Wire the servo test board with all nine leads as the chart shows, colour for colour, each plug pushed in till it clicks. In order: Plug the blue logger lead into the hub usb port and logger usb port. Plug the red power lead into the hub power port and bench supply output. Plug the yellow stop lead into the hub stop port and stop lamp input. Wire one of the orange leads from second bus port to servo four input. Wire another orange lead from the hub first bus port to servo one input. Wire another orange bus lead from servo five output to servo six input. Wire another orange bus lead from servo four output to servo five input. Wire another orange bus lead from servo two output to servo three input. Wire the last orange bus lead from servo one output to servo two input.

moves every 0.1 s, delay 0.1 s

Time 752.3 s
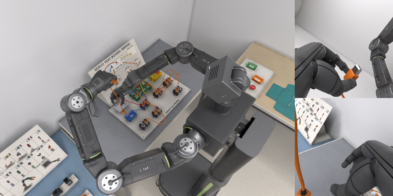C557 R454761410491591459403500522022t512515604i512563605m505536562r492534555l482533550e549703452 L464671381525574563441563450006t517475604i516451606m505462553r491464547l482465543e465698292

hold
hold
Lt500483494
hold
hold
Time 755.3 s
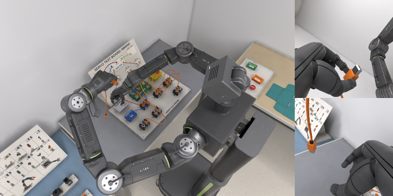C557 R454761410491591459403500522022t512515604i512563605m505536562r492534555l482533550e549703452 L465671381525574563441563450006t516475604i516451606m505462553r491464547l482465543e465698292

hold
hold
hold
hold
hold
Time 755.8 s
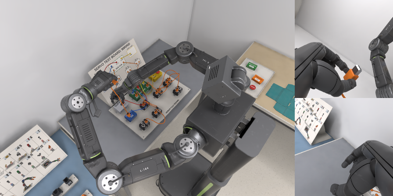C557 R454761410491591459403500522022t512515604i512563605m505536562r492534555l482533550e549703452 L465671381525574563441563450006t516475604i516451606m505462553r491464547l482465543e465698292

hold
hold
hold
hold
hold
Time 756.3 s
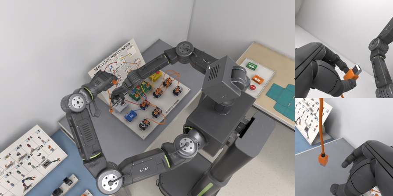C557 R454761410491591459403500522022t512515604i512563605m505536562r492534555l482533550e549703452 L465671381525574563441563450006t516475604i516451606m505462553r491464547l482465543e465698292

hold
hold
hold
hold
hold
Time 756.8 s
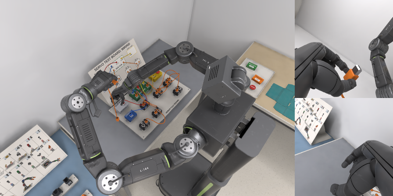C557 R454761410491591459403500522022t512515604i512563605m505536562r492534555l482533550e549703452 L465671381525574563441563450006t516475604i516451606m505462553r491464547l482465543e465698292

hold
hold
hold
hold
hold
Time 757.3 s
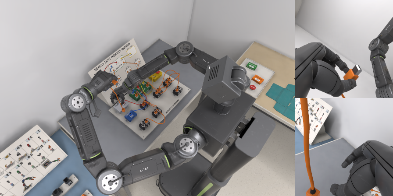C557 R454761410491591459403500522022t512515604i512563605m505536562r492534555l482533550e549703452 L465671381525574563441563450006t516475604i516451606m505462553r491464547l482465543e465698292

hold
hold
hold
hold
hold
